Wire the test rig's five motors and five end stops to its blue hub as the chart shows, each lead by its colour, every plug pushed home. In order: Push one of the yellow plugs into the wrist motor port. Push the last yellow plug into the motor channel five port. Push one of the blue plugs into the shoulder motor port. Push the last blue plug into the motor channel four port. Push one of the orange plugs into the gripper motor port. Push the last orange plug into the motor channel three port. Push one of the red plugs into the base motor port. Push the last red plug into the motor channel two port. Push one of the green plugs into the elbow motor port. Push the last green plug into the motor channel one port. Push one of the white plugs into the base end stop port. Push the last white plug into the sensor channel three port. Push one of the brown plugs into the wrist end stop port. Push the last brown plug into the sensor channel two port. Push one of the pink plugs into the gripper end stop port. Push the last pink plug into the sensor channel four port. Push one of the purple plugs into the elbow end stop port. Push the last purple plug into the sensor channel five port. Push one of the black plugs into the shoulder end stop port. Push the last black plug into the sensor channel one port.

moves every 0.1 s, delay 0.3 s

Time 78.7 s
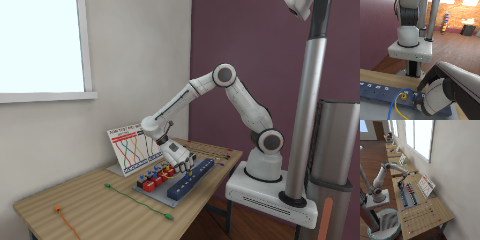C511 R509606458523589539575509435010t521544676i522589678m509562596r486559585l469557577e550488446

R471485494471522521500m500500503r500500503l500500502
R469488496468524524500m500500503r500500503l501500502
R469490494468525526500r500499502
R467492491470525527500m499500502l501499502
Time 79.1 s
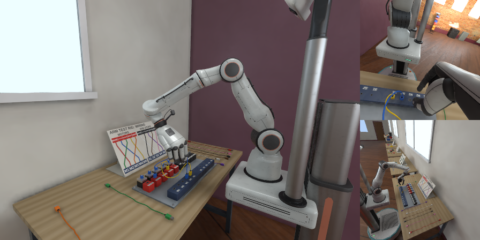C511 R500593452512598517563506423009t521545676i522589678m509562602r486558591l469556582e559483449

R463493488473526528500
R459495485479526528500
R456498483485527527500
R456499482491526524500i501500500
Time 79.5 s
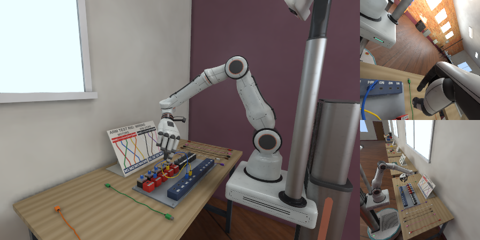C511 R484588447472593476533486407008t521545676i522588678m509562605r486557594l470556584e568479457

R459500482495523521500
R461501482498521519500
R460503482501520517500
R457504481505519514500
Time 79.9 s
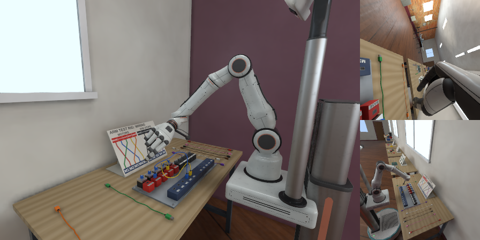C511 R462585440431569477504472404008t521545676i523588678m508562606r486557594l470555585e571478456

R454504479508519512500
R454504478510519509500
R452505478510518507500
R452507478510517505500
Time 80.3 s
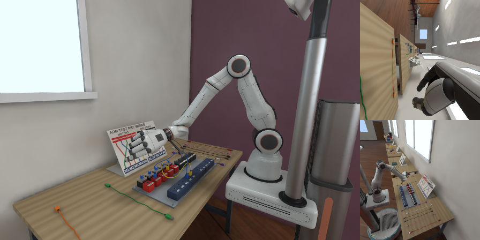C511 R445585435415552498485472405008t521545676i523588678m508562606r486557594l470555585e566479451

R452508479509516502500
R452508478507515499500
R451509478505514498500
R450513478502512496500
